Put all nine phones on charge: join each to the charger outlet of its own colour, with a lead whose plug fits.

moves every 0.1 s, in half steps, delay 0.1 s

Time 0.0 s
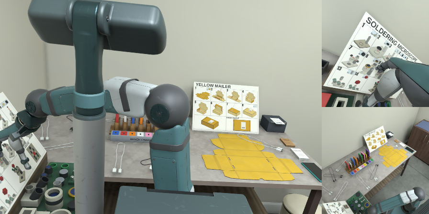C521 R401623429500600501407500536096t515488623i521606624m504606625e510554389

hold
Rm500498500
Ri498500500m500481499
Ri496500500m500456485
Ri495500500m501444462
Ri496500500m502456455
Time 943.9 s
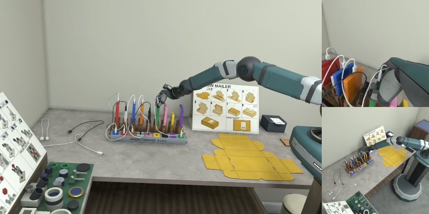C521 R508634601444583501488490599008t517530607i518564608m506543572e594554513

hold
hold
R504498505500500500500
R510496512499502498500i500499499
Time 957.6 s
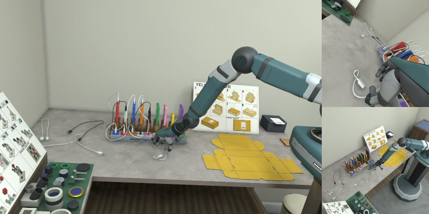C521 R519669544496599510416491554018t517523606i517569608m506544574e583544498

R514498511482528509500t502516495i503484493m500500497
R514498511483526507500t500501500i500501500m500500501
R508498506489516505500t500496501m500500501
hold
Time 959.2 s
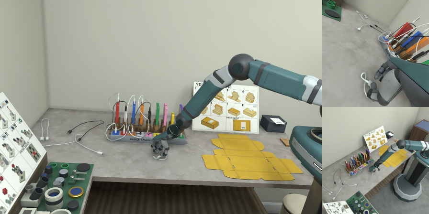C521 R517676540501599488428509568004t518533607i518560608m506543574e582550498

R503506497t500501500i500499500m500501500
R503504497t500501499i500498499m500500499
Rt500501500i500501500m500500501
R502502499
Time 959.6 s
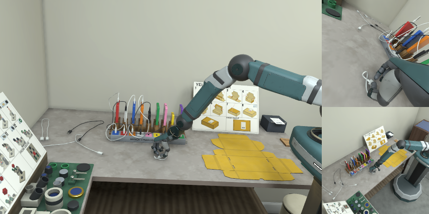C521 R518678539501599488427509568002t518534606i518558608m506544574e581551498

R504502499
R505502496
hold
hold
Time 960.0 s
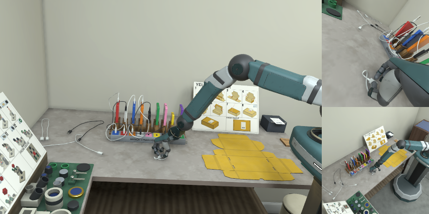C521 R518678538501599488428509568002t518535606i518559608m506543574e582551498

hold
R502500499
R503500497
R505500496
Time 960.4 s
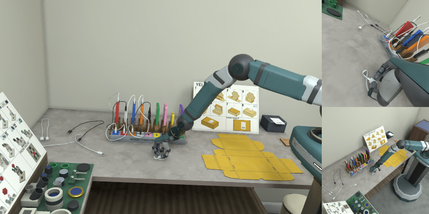C521 R519678538501599488428509568002t518535606i518559608m506543574e582551498

R503502497
hold
R502500499
hold
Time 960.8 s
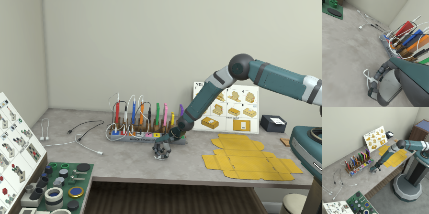C521 R519678538501599488427509568002t518534606i518560608m506543574e582550498

hold
hold
R499502498505496503500
R499504496511492507500
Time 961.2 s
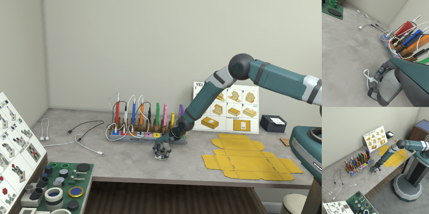C521 R519678538501599488427509568002t518534606i518560608m506543574e582550498

R501504498511494509500
R501504498509496510500
R500502500509498508500
R502502499506498507500t500501500
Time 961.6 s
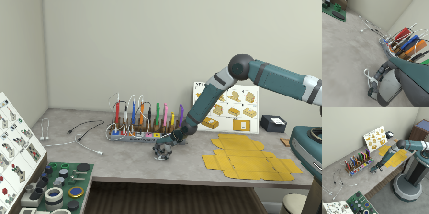C521 R519679538495600496424498565002t518534606i518560608m506543574e581550498

Ri500499500
R500502500501500502500
hold
R500500500t500501499i500498499m500500499
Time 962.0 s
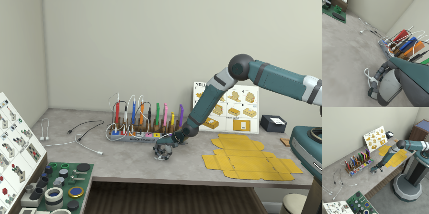C521 R519679538492600498424495565002t518535606i518559608m506543574e581550498

Rt500504498i500496498m500500497
Rt500506497i501494497
Rm500500497
Rm500500497
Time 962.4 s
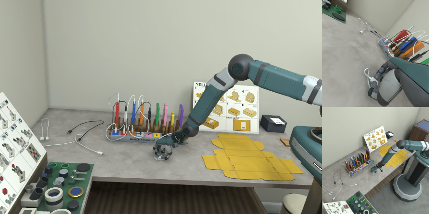C521 R519679538492600498424495565001t518535606i518559608m506544572e581550498

R500502500m500500497
Rm500500497
Rm500500497
hold
Rm500500497
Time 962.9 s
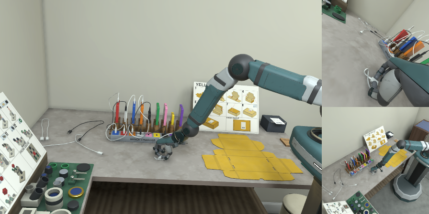C521 R519679538492600498424495565001t518535606i518559608m506544567e581551498

hold
R500502500503494497500m500500497
R498502501510482491500m500501498
R496502501517474489500m500501498
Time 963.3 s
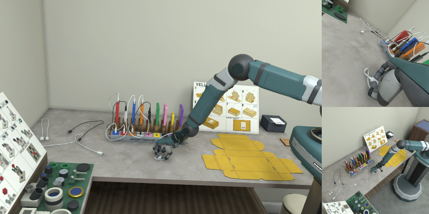C521 R519679538494600500422495562001t518535606i518559608m506544564e581551498

R497502503519472488500
R497502503519472488500i501494497
R497502503520472490500
R496500501521474492500
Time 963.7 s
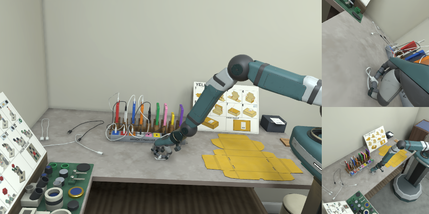C521 R519679539502599514410495543002t518535606i518559608m506545563e581551497

R498500501521474492500
R498502501522474491500
R498502501523474493500
R498502501524474495500
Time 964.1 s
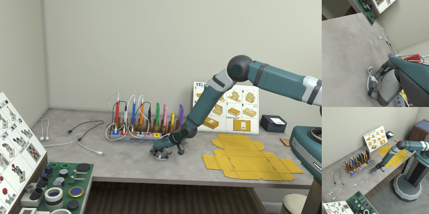C521 R518679540503595531403496524002t518535606i518559608m506545563e580551497

R498502501526476496500
R500502500526476496500
R501502498527476498500
R501502498527478500500
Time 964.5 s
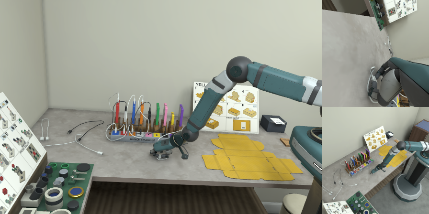C521 R518679540498587549400496504002t518535606i518559608m506545563e579552496

R502502499527480500500
R502502499530480502500
R501502498530482502500
R501502498530482504500
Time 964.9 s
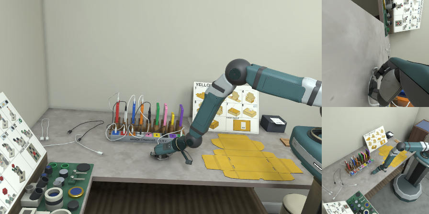C521 R518678541489575565401496488002t517535606i518559608m506545563e579555495

R501502498531484506500
R501502498524488505500
hold
hold
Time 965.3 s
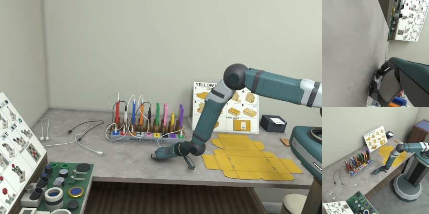C521 R518678541480561577403497477002t517535606i518559608m506545563e578559495

R501502502500500500500
hold
Rt502508496i502492496
Rt502509496i502491496
R498498501
R500490500498500499500
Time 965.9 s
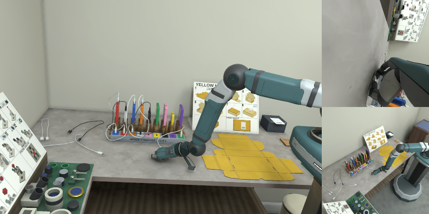C521 R518678541480560577403497477001t517535606i519559608m506545563e578559495

R498472501491504498500
R499450502485508498500
R499446504477512499500
R496460507471518502500
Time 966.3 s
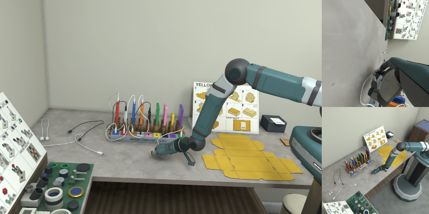C521 R518672541483565574402497480001t518535606i519559608m506545563e579552495

R493472511470520505500
R493476511470520505500
R493474511470522505500
R493474511472522504500
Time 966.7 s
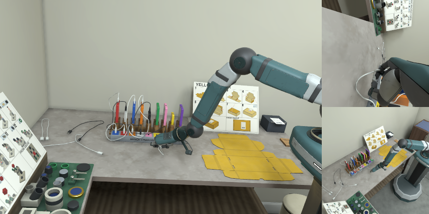C521 R517665542491580560400492496001t518535606i519559608m506545563e581543494

R493476511472522504500
R493476511472524504500
R495478510472524504500
R495476510474526505500
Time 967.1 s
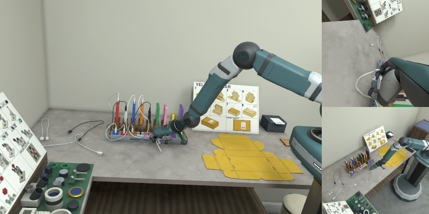C521 R515660544497591542402489515001t518535606i519559608m506545563e583538495

R495476510474526504500
R493478512474526504500
R493478512476526503500
R495478512476526503500
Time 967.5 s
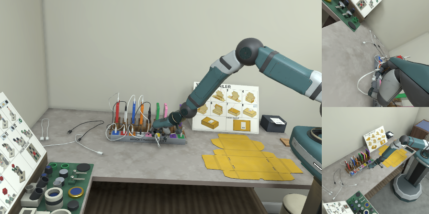C521 R514656545500597523407491536001t518535606i519559608m506545563e585535495

R496482507482522503500
R497490503492510502500
R500498500
hold
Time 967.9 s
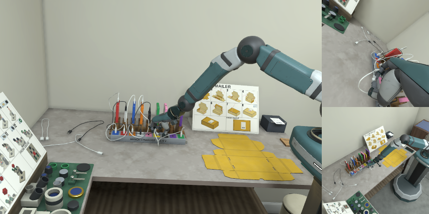C521 R513652546500599510414495550001t518535606i519559608m506545563e586534496

R500500500500500500500
hold
R500500500
hold
R498488509496506501500t502513493i502488492
R493466525490518507500t502514493i502487492
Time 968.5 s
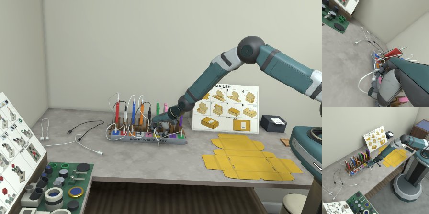C521 R513652546500600510414495551001t518535606i519559608m506545563e586534496

R488450537485526513500i501486492
R487446539483530513500
R491450540485530513500
R495454541485528513500t503514491i496487491
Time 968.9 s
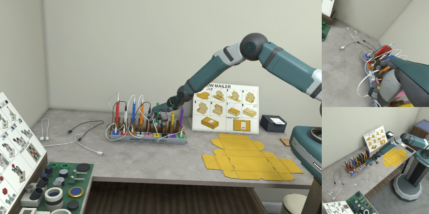C521 R511642554492600500426495567001t517536606i525558608m506545563e588531497

R503460545487528514500
R516472547488530516500
R524480547490530515500
R531484547490530515500
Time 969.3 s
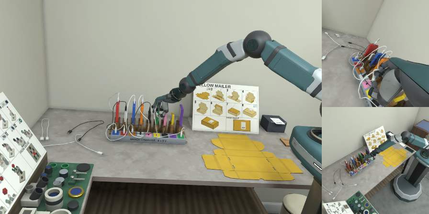C521 R512634563480598493444495583001t518536606i521559608m506545563e592529499

R533488549491530517500
R535490548492530517500
R531490547491528517500t504514492i501487492
R525492551491528517500
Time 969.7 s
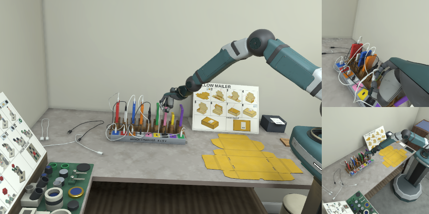C521 R518631573466594492465495593001t518535606i520559608m506545563e596528503

R516496554491528517500
R508498556489528520500
R504500557489528520500
R505500559491526519500
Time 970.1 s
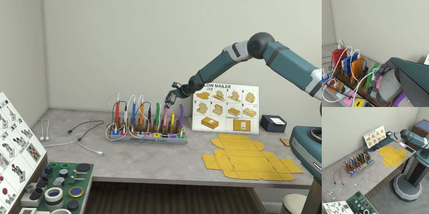C521 R520630585451587494486499599001t520535606i518558608m506545563e598531507

R504500555491524519500
R504500549492522517500
R504500534495516512500
R503500516498508507500t500515492
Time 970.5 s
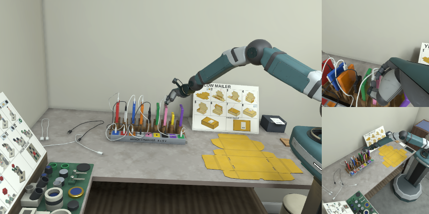C521 R520630596440580498503505600001t520535606i518558608m506545563e599537512

R503500503
hold
hold
hold
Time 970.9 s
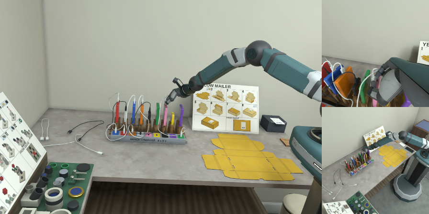C521 R521630597438579498505506600001t520535607i518558608m506545563e599538512

R515502502508492491500
R528504502514486483500t500513493i502489494
R530512502512486484500t500512493
R523520501511488486500i502490494
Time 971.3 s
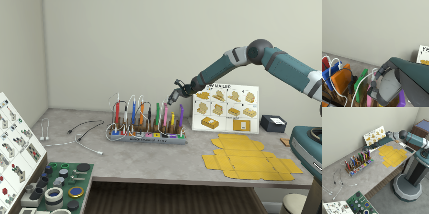C521 R525630598444583500498499600001t519535607i518559608m506545563e600537513

R513528500506492492500t500511494
R504532499i502491495
R500528500
R498520499
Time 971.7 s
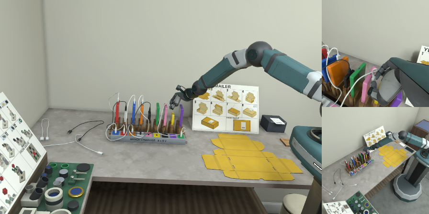C521 R527637598448586500494496600001t519535607i518559608m506545563e601539514

R493512498500498500500
R489504499
R492500500
hold
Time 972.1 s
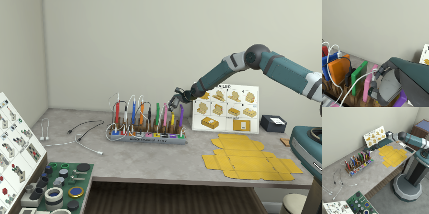C521 R526639598448586500493496600001t519535606i519559608m506545563e600542514

hold
hold
hold
hold
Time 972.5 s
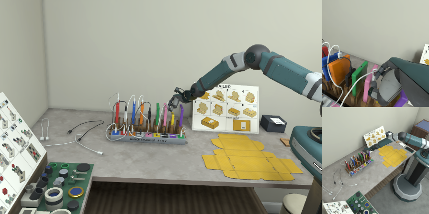C521 R526639598448586500493496600001t518535606i519559608m506545563e600542514

R498500501499502504500
R496500499500504506500t501509495i501492495
R496500499501498498500t501508496i501493496
R494500500501490489500t501507496
